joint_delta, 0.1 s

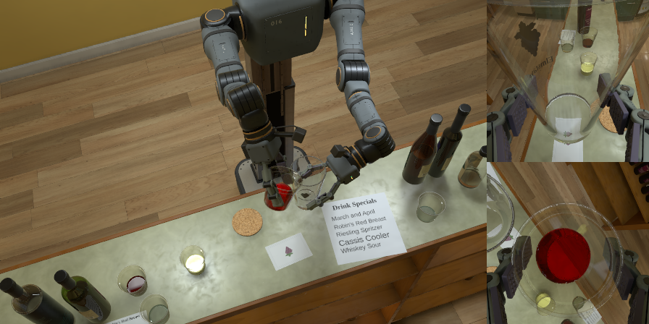R joints 93 6 45 12 -105 -58, 734 -237 1535, 54 15 -83, 74 -54 39, 76. L joints 68 -17 43 55 -79 118, 683 -160 1393, 14 -93 -35, -99 -15 0, 70. Torso joints 942. Camera 1261 -418 2504, -54 10 -83, 30 95 -8

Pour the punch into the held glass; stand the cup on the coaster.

R513497480500507495498 L499499503499499501488
